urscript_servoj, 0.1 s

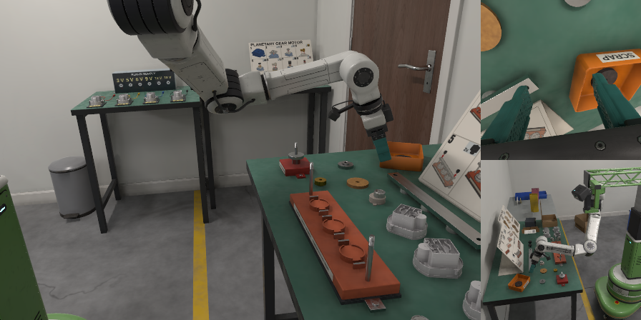R joints -76 54 76 92 -44 -80 8, 850 242 78, 39 13 -91, 21 95 22, 73. Torso joints 453. Base. Camera 408 -632 411, 7 93 -36, 99 -9 -4
servoj([-1.3195, 0.9493, 1.3225, 1.5972, -0.7622, -1.4038, 0.1375])
rq_move(56)
set_torso([0.453])
set_base([0.000, 0.000, 0.0000])

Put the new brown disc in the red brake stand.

servoj([-1.3563, 1.0294, 1.4556, 1.6526, -0.8040, -1.3612, 0.4791])
set_base([0.000, 0.000, -0.0002])
